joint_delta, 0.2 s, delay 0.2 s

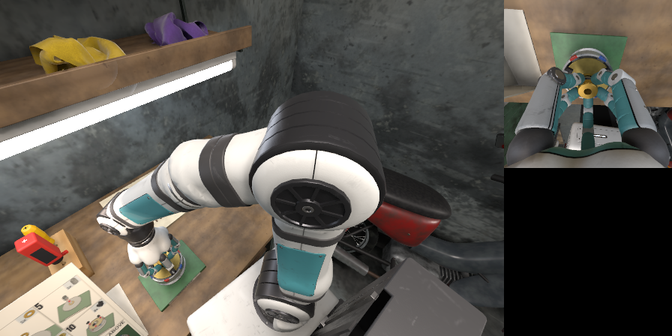R joints -37 -3 134 0 49 166, 343 211 118, 0 0 -100, -64 -77 0, 26, tips 0 -22 146, 20 -6 146, 11 17 146, -12 17 146, -21 -5 146. Torso joints 632. Base. Camera 5 138 730, 56 -43 -71, -61 -79 0

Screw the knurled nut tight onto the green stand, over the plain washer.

R498500499499502493501t500500499i501500500m500500499r500501500l500500499 B500500500
